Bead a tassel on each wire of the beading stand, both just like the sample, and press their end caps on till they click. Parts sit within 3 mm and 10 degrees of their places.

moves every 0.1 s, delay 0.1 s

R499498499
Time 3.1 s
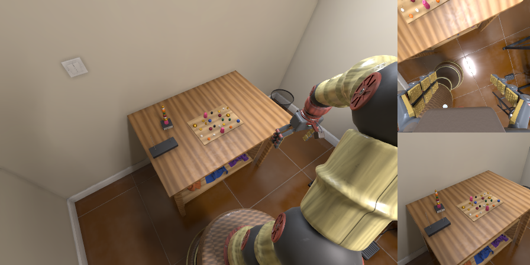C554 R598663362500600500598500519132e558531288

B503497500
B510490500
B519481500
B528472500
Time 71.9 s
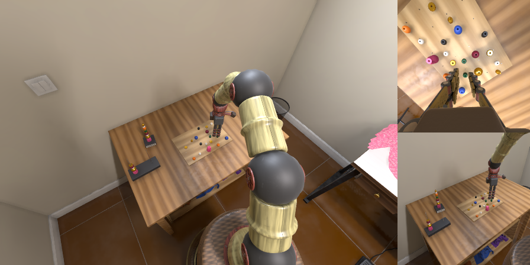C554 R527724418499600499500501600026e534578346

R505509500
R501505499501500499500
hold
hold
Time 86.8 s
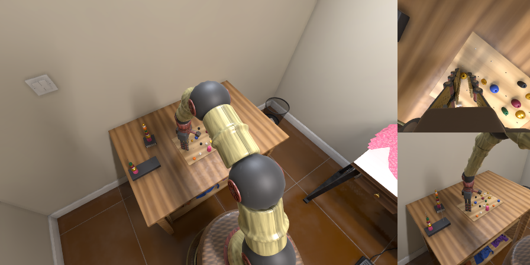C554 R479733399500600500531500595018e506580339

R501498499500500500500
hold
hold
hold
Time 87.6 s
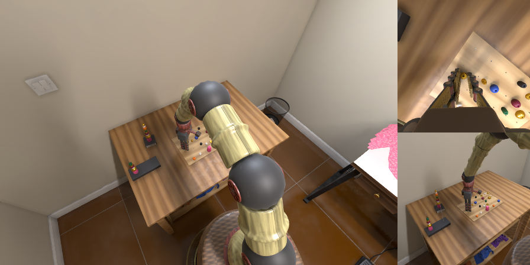C554 R479732399500600500531500595018e506580338

R482460487500505500500
R476455484500508500500
R473455482499510500500
R470457481499511500500
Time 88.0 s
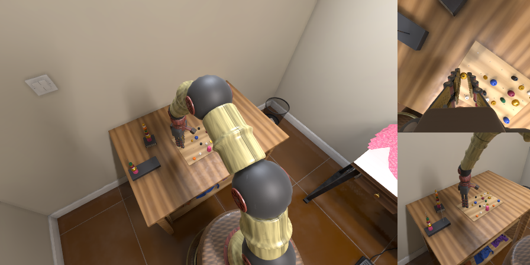C554 R470715394500600501539499592018e504566328

R468459480499512500500
R466461479499513500500
R465463477499513500500
R463466476500514501500
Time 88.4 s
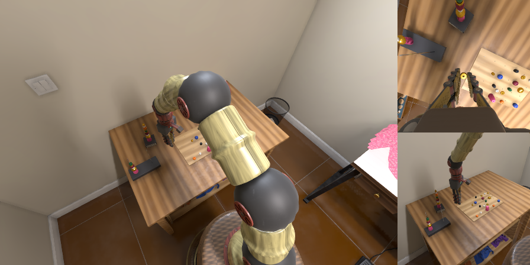C554 R459700387500600500552499585018e501560321

R462470475500514501500
R459474474499514500500
R457478473499513500500
R456484472499513500500
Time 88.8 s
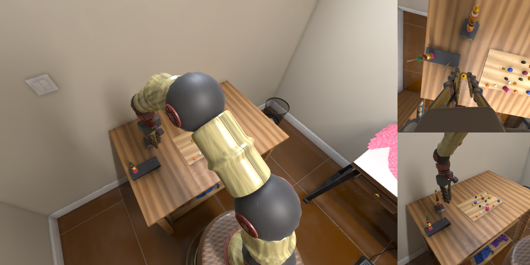C554 R442688377500600501568499573018e497555312

R456489472500512501500
R458496473500510501500
R461501474500508501500
R468506478499506501500
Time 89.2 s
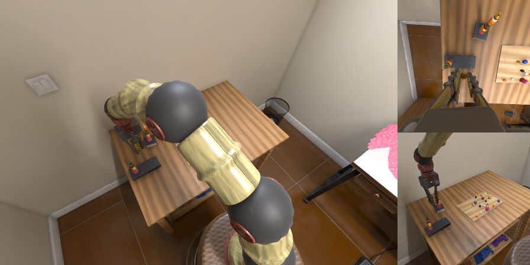C554 R421684364501600501581499559018e487556306

R475508484499504501500
R484506490500502501500
R491504493
R497501496
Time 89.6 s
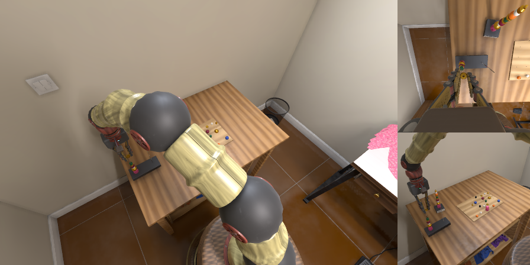C554 R412687358501600500584499555018e482559305

R501501498
hold
hold
R501499499
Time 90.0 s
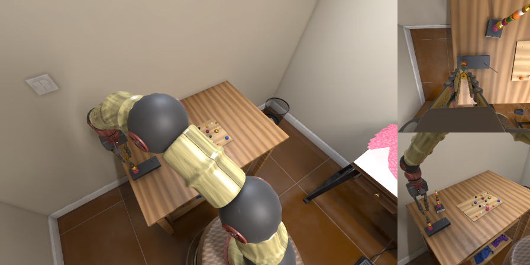C554 R411688358500600500584500555018e482560305

hold
R501498499
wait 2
R502499499
R502500499
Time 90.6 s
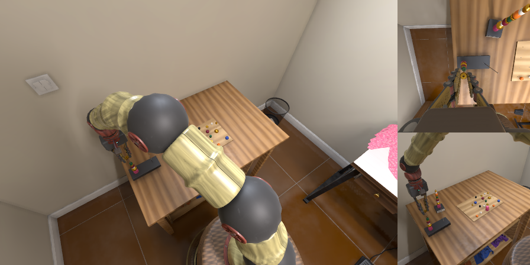C554 R411688358500600500584500555018e481560305

R502502499
R501504499
R501505499
R501504499
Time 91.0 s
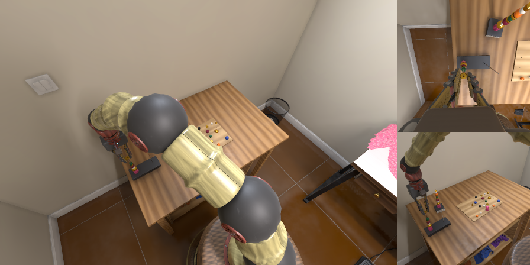C554 R411690358500600500584500555018e481561305

R501503499
hold
hold
hold
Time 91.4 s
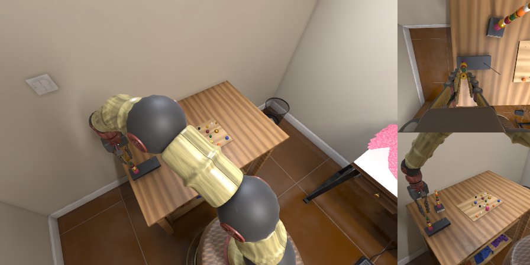C554 R411692358500600500584500555018e480561305

R502504499
R502511499
R502517499
R501517499
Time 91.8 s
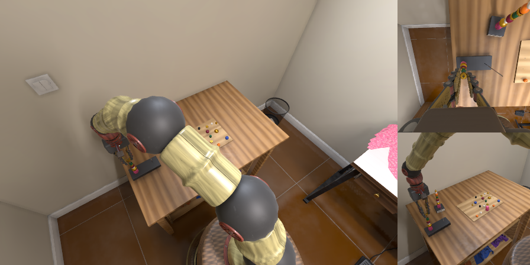C554 R411696358500600500584500555018e479564306

R501513499
R501507499500500500512
hold
hold
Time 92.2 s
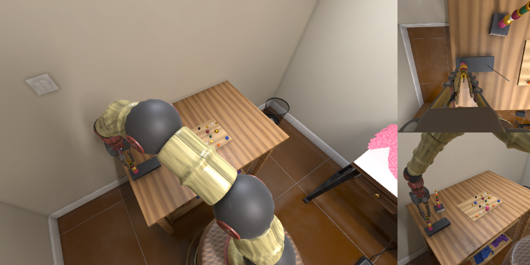C554 R411701357501600500584500555018e478566307

R501498500
hold
hold
R501498499
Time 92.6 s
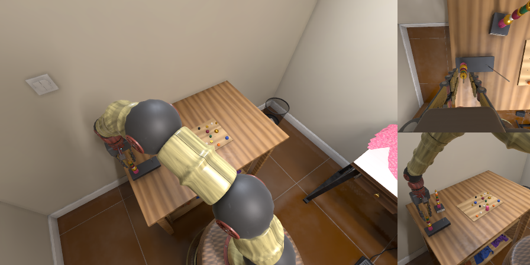C554 R411701358500600500584500555030e478566307

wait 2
R506494492
R512489483
R522483473
R531480469500498500503
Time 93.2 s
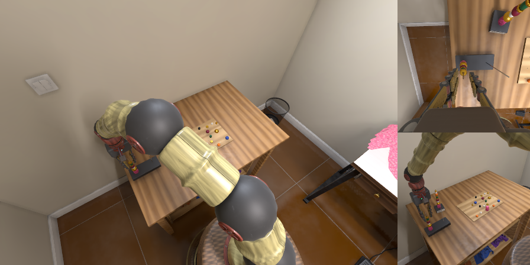C554 R414699354500600500584500555030e480563305

R543485475500494500500
R551493487500490500500
R556502501499486500500
R555507511499484500500
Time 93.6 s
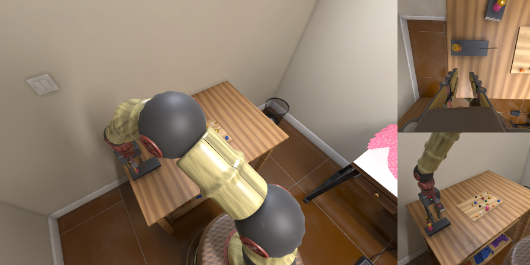C554 R432694346499600501577500563030e494551299

R553512517500482499500
R551515520500482499500
R549516523500481499500
R548518525500481499500
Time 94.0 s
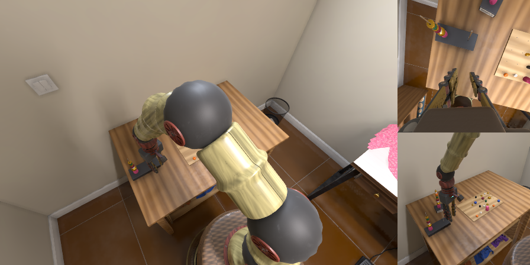C554 R451699352499600500561501579033e500550302

R547519527501481499500
R546521528501481500500
R545522528501481500500
R543523529501483500500
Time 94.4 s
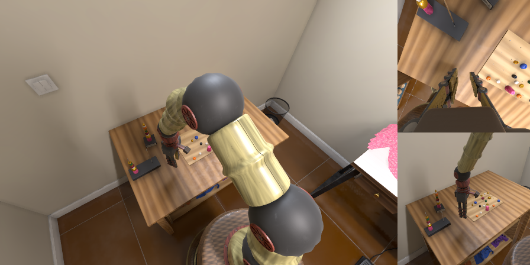C554 R470708363499600499537501593033e506554312

R540524529501485499500
R536524527501487499500
R529523522501491499500
R521521516501494500500
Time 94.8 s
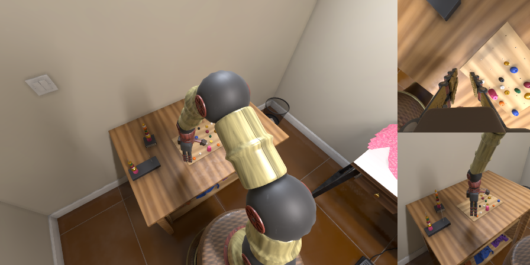C554 R486718374500600499516501599033e512561323

R511516509
R504511503
R501505500
hold
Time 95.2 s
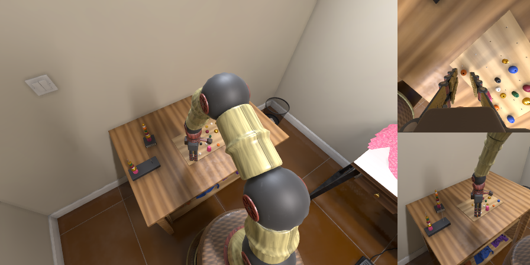C554 R492726379500600499510501599033e513567328

R501499500
hold
hold
hold
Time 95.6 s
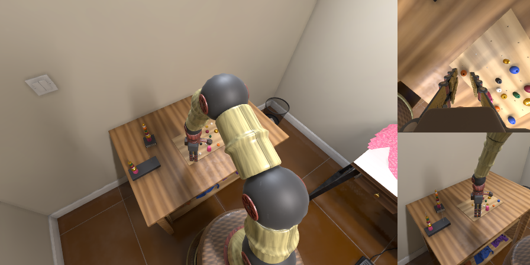C554 R492727379500600500510500599033e513567329

hold
R500500499
R500502499
R500504500
R500504500
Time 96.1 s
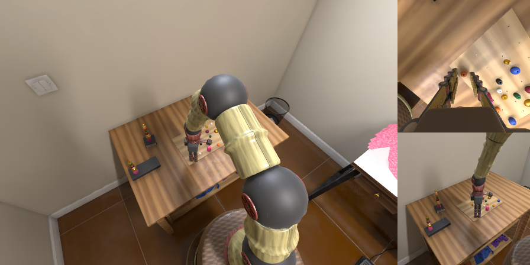C554 R492728379500600500510500599033e513568329

R501504499
R501504499
R501504499
R501504499
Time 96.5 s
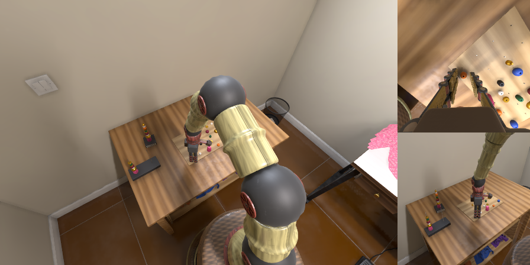C554 R492731379500600500510500599033e512570331

R501502499
R501501500
R501499500500500500479
hold
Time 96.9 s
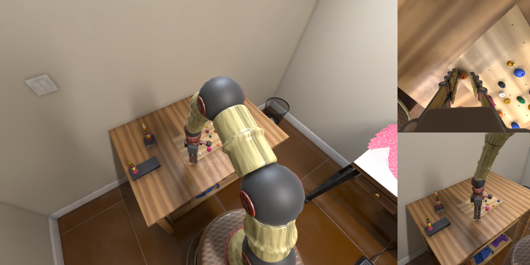C554 R492732379500600500510500599033e512571331

R501498499
hold
hold
hold
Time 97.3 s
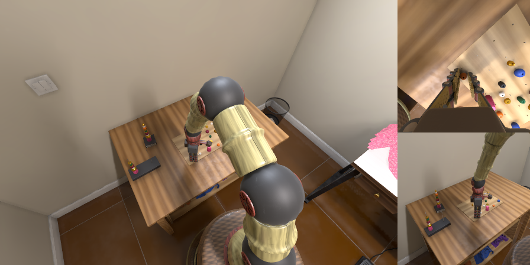C554 R492732379500600500510501599019e512571331

hold
hold
hold
R501498499501500500492
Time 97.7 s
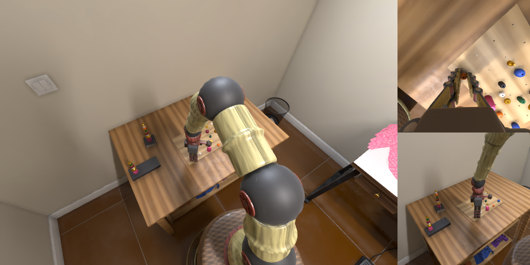C554 R492732379500600499510501599018e512571331

hold
R501499499500500500500
hold
hold
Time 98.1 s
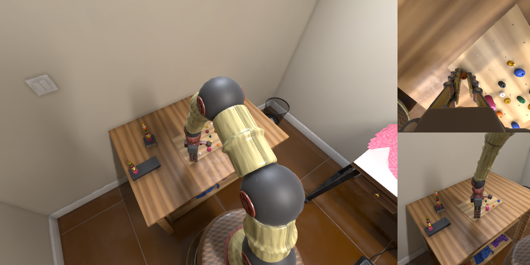C554 R492732379500600500510500599017e512571331

hold
R500490499
R497479498
R488467496500503500500
R479461493500506500500
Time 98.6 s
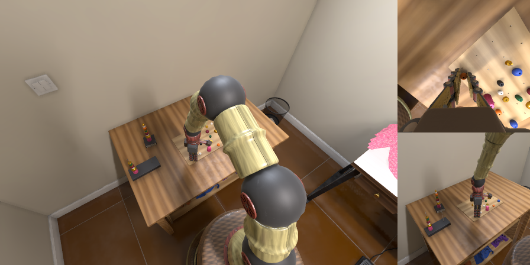C554 R491728379500600500510500599017e512568329

R470458491500510500500
R464459490499513500500
R460463489499515500500
R458465489499516501500
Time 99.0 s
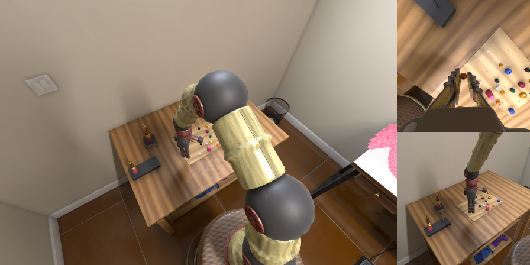C554 R479712376500600501524499597017e509559320

R457467487500517501500
R456468487500517501500
R455471486499518500500
R453473487499518500500
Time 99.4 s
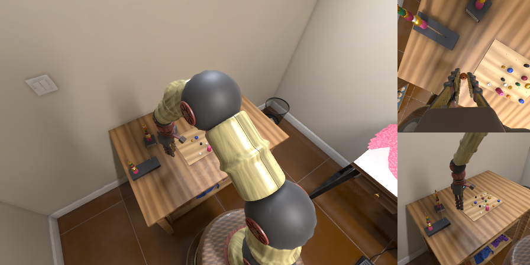C554 R461699371500600501546499589017e504553312

R452475487500518501500
R452477487500517501500
R452479486500517501500
R451483486500516501500
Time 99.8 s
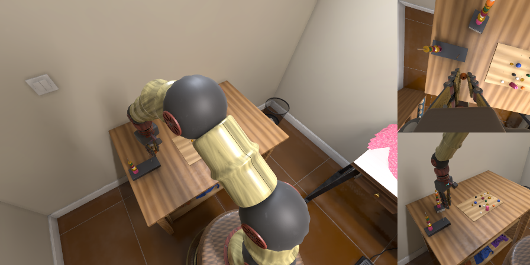C554 R438688365501600501570499572017e495552306

R452489486500514501500
R454493487499511501500
R462499489499508501500
R471502491500505501500
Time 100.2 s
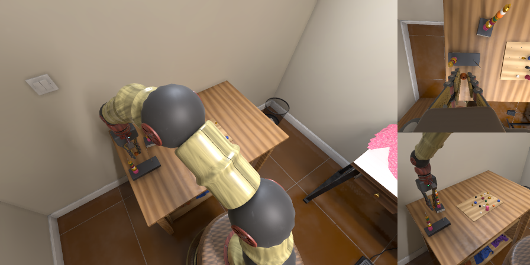C554 R421684360501600500581499559017e488555305

R482504494
R490503496
R496502498
hold
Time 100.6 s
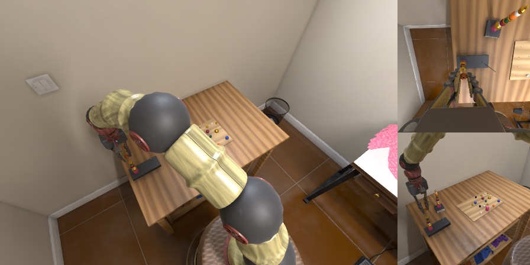C554 R412686358500600500584500555017e482559304

R502500499
hold
hold
hold
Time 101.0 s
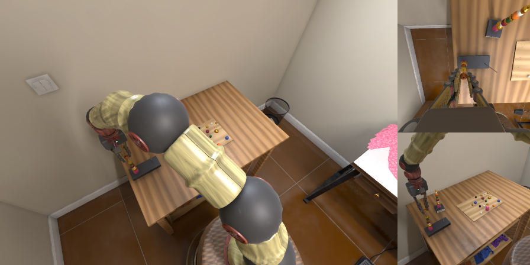C554 R411687358500600500584500555017e482559304

hold
R501500499
R501501499
R501503499
R501503499
R502504499
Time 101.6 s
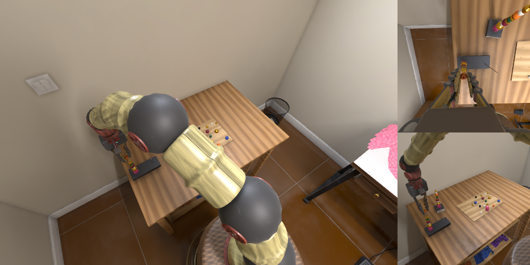C554 R411688358500600500584500555017e481560305

R502504499
R502503499
R501501499
hold
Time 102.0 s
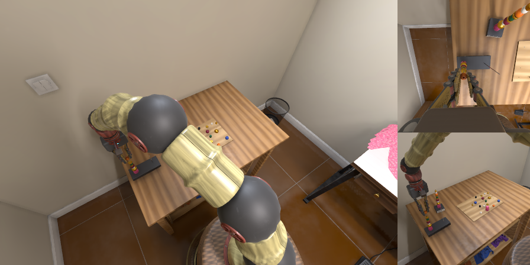C554 R411691358500600500584500555017e481561305

hold
R502503499
R502509499
R501513499
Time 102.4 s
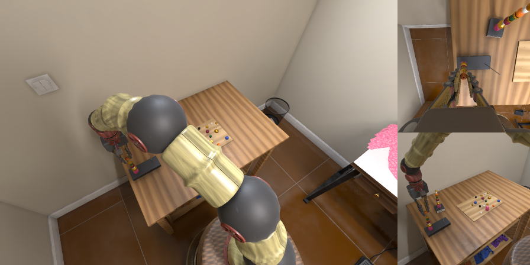C554 R411692358500600500584500555017e480562306

R501513500
R501510499
R502506499500500500513
R501501499
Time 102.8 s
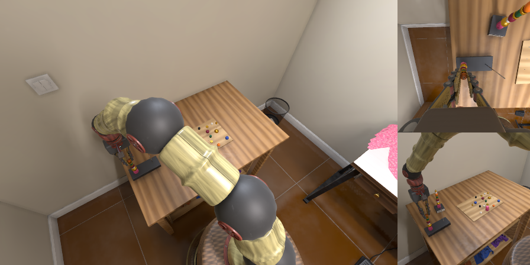C554 R411697358500600500584500555017e479564307

hold
hold
hold
hold
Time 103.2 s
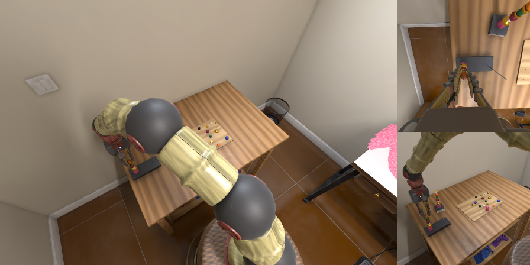C554 R411698358500600500584500555025e478565307

hold
hold
R506494492
R512489484
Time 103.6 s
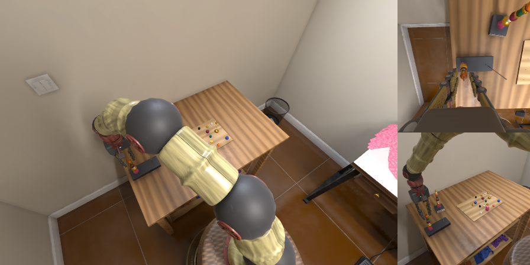C554 R411698357500600500584500555030e479564306

R522483474500498500500
R531480468500494500500
R541482470500490500500
R549487478500487500500
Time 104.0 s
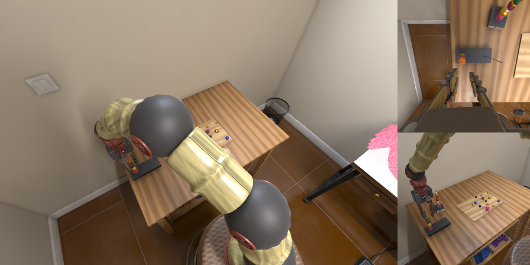C554 R421692347500600500580500560030e489553298

R555495490499484500500
R556501500499482499500
R553507509500481499500
R550510515500481499500
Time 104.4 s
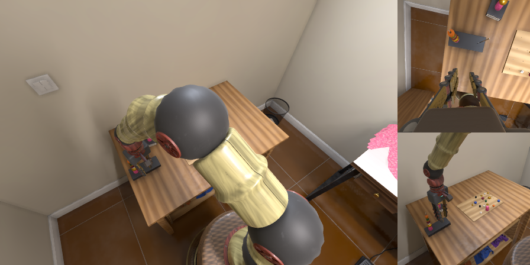C554 R440690344499600500567500575030e498547296

R546512519500481499500
R544514522500481499500
R542515524500480499500
R539516526501480500500
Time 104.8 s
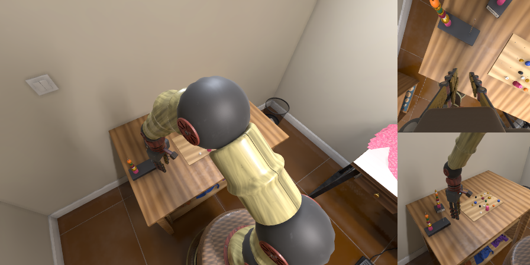C554 R459696351500600499544501590030e505547300

R538517527501481500500
R538519527501481499500
R537520529501481499500
R537522532501481500500
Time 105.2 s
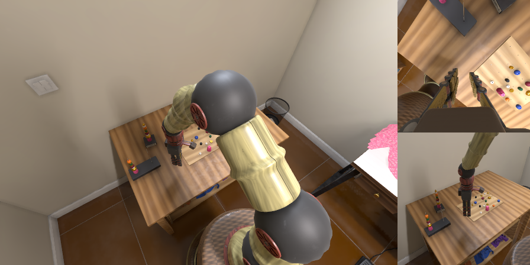C554 R476705364500600499513501599030e511552312

R537524534501482500500
R536525534501482499500
R534526533501484499500
R531526531501487500500
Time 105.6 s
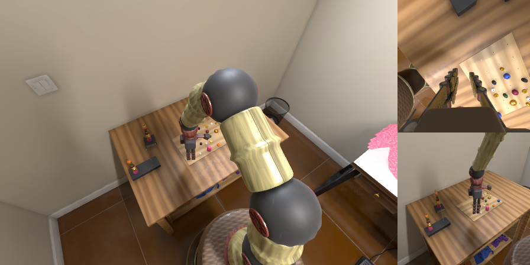C554 R491715377500600499486501599030e515561324

R524524525501491500500
R517521518501494500500
R509516510
R504511504
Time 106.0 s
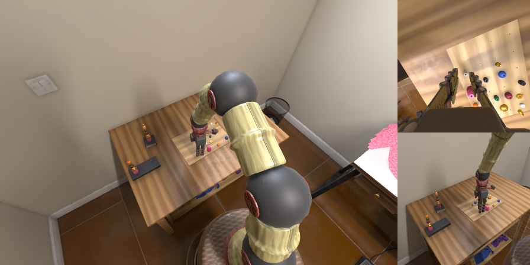C554 R500726387499600499474501597030e518569333

R501505500
R501501499
hold
hold
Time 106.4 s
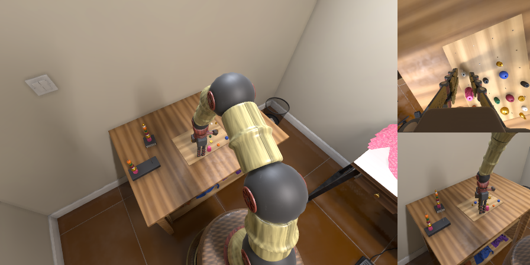C554 R500728387500600500474500597030e518570334

R501500499
R501501499
R500503499
R500504500
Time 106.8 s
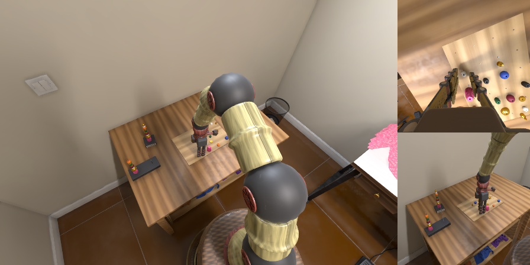C554 R500729387500600500475500597030e518570334

R501504499
R501504500
R501503500
R501502499
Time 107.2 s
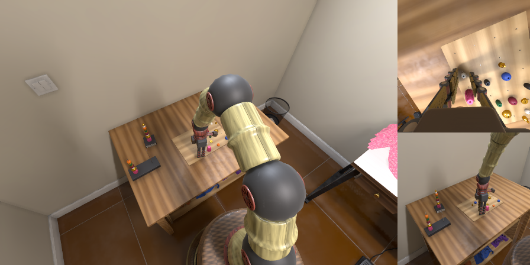C554 R500732387500600500475500597030e517573335

R501501499
hold
hold
R501498500500499500478
hold
